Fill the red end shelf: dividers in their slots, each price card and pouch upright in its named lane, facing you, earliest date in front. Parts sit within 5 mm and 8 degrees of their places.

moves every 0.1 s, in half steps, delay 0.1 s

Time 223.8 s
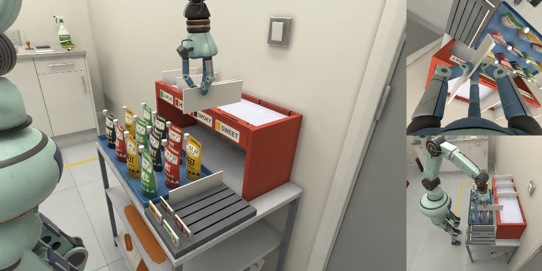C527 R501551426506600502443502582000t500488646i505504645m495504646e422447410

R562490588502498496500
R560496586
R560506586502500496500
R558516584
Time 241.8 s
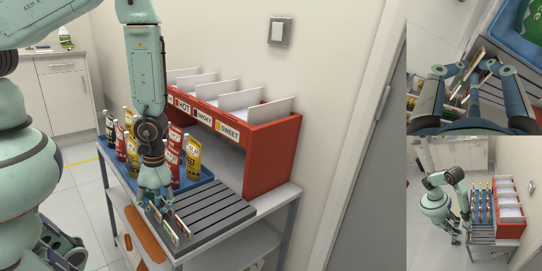C527 R469632392500600495582503557020t500481647i516509647m484509647e457482400

hold
hold
Rt500505500i496497500m504497500
hold
Rt500505500i496497500m505497500
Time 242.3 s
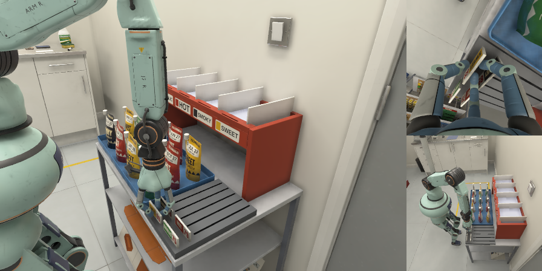C527 R469634392500600495582503557019t500482647i515509647m485509647e458484400

Rt500505500i495497500m505497500
Rt500505500i495498500m505497500
Rt500501500i495497500m505497500
Rt500499499i494497499m501499499
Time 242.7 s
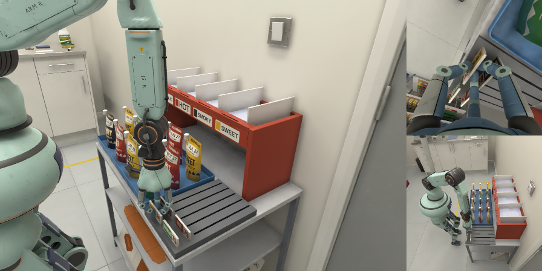C527 R469633392500600495582503557008t500487647i510506647m490506647e458484400

Ri494496499
Rt500511495i492494494m510494494
Rt500518492i484490487m519489488
R500498500t500523488i478487481m525486482
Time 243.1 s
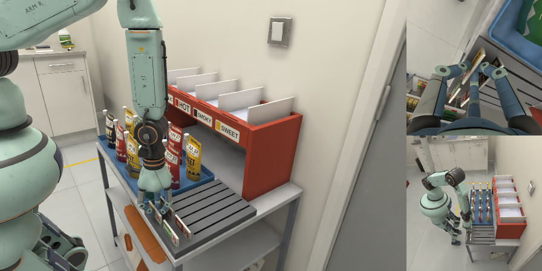C527 R469634392500600495582503557004t500486647i506504647m492505646e458484400

R500482500i478486482
R502466500t500519489
R506452505t500520489i479486483
R509440513
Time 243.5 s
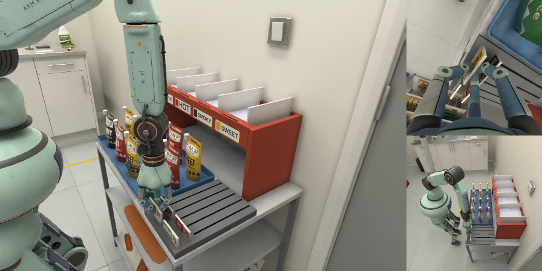C527 R469630392500600495582503557000t500489646i505505646m495505646e457481400

R518426524
R529414533
R532410539498500500500
R536410544
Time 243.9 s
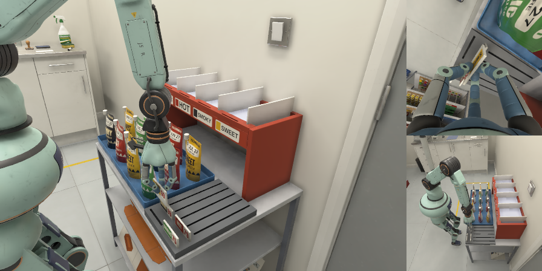C527 R473614397500600495582503557000t500490646i505505646m495505646e448468403

R540410544
R542412544500500500500
R544414545
R546416545498500500500
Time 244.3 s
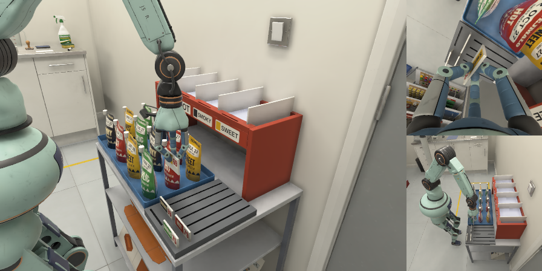C527 R482594407501600494582503557000t500490646i505505646m495505646e436456408

R550420547
R554420547500500498500
R558424548500500498500
R562430548
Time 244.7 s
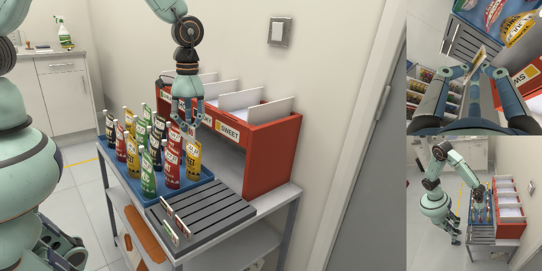C527 R493575417501600493582503557000t500490646i505505646m495505646e430452411

R568434549
R573442549498500500500
R581456550
R584472548500500498500
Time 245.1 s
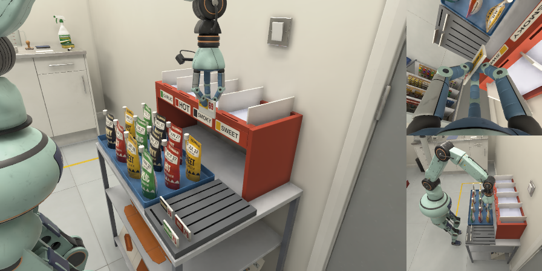C527 R507561428502600492582503557000t500490646i505505646m495505646e433455415

R572498539
R554522527
R531534515
R512534505
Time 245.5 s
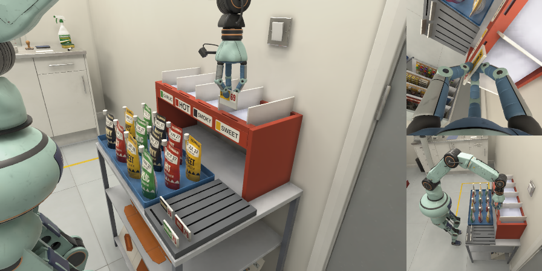C527 R523559437502600492582503557000t500490646i505505646m495505646e443466419

R502522500
hold
hold
hold
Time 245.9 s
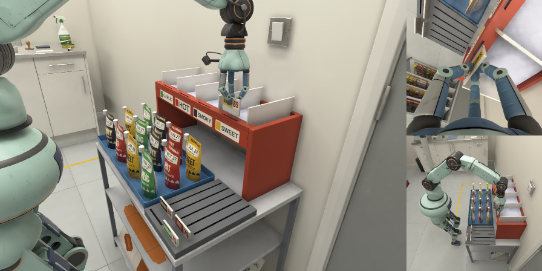C527 R524564438502600492582503557000t500490646i505505646m495505646e445469420

hold
R498510502494500497500
R496520504488500495500
R496518504490500497500
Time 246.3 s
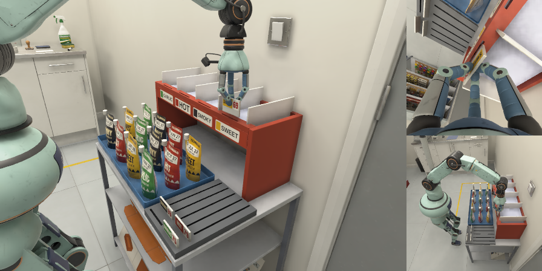C527 R524566438504599489582503557000t500490646i505505646m495505646e445469421

R498512502494502497500
R498510502
R498508504500500500500
R498508502504498502500
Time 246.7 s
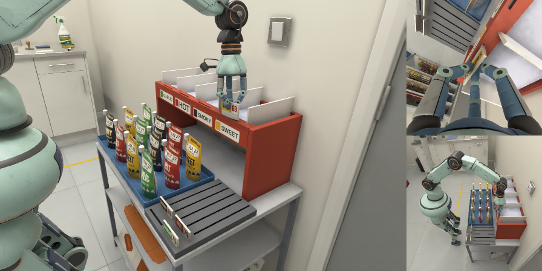C527 R523569438505599485583504556000t500490646i505505646m495505646e445470423

R500512498506500505500
R503518494509500507500
R505520494511500507500
R505514494508500505500
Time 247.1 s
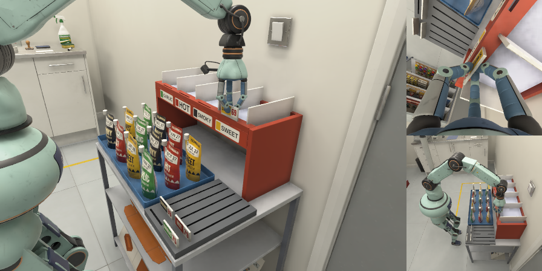C527 R523572438501600491582504556000t500490646i505505646m495505646e447471422

R502504498504500502500
hold
R500502500
Rt500515492i484489488m517489488
Rt500505498i494496497m506496497
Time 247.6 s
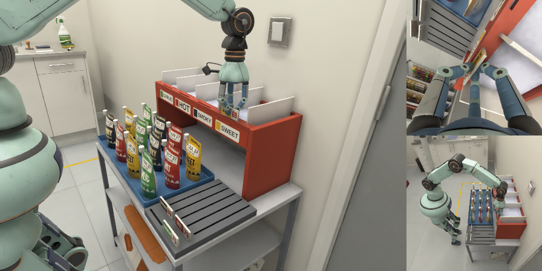C527 R524573438500600493582504556000t500490646i505505646m495505646e448473420

Rt500499500i501500500m499500500
Rt500497500i503501500m497501500
Rt500495499i504502499m496502499
Rt500492499i508504500m492504500
